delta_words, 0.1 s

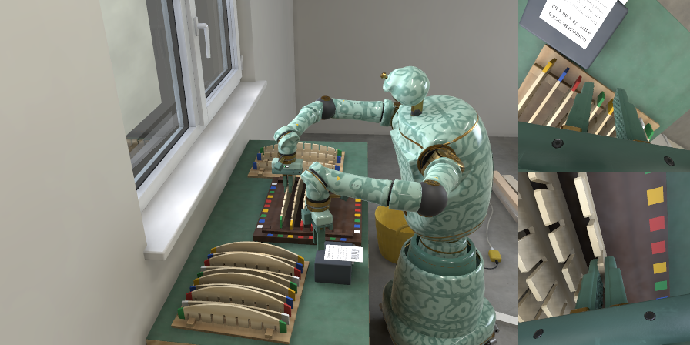R 57 908 1640, -1 100 -3, -98 0 19, 5. L 124 835 1182, 1 100 -1, 20 -1 -98, 25. Base. Camera 1001, -3 45 89, 100 6 0

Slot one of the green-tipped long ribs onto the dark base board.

R right 1 down 3 away 1 tipaway 0 close 5 L right 0
